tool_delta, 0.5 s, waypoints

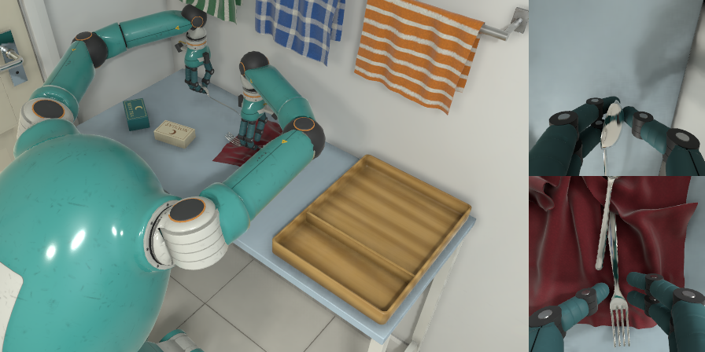R -20 935 1152, 0 100 -1, -49 -1 -87, 19, tips 0 -17 144, 12 19 146, -12 18 146. L -188 922 1390, 1 100 0, 63 -1 78, 0, tips 0 13 145, 12 -5 147, -12 0 144. Base. Camera 966, 1 68 73, 100 -1 0

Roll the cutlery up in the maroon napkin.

R499500511500500500502t500500501i500498501m500499501 L500500500t500484492i500510496m500512493 B500500500
